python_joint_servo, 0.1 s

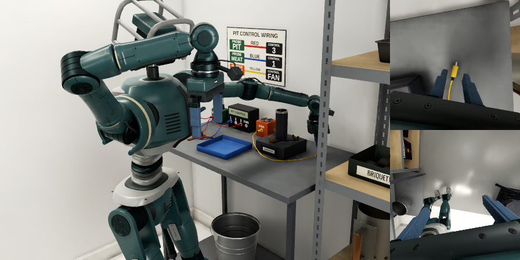R joints -14 132 37 94 -47 101 -152, 383 -327 441, 0 0 -100, 0 -100 0, 110. L joints 70 67 -83 50 87 -66 26, 487 636 51, 15 12 -98, 67 -74 1, 32. Torso joints 476. Base. Camera 795 -1191 752, -44 84 -32, 89 45 -5
right.servo_j([-0.239, 2.311, 0.640, 1.644, -0.819, 1.761, -2.658])
right.gripper.move(0.110)
left.servo_j([1.227, 1.161, -1.452, 0.871, 1.516, -1.158, 0.459])
left.gripper.move(0.032)
torso.move(0.476)
base.move(0.000, 0.000, 0.000)

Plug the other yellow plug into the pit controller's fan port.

left.servo_j([1.175, 1.128, -1.445, 0.816, 1.535, -1.108, 0.426])
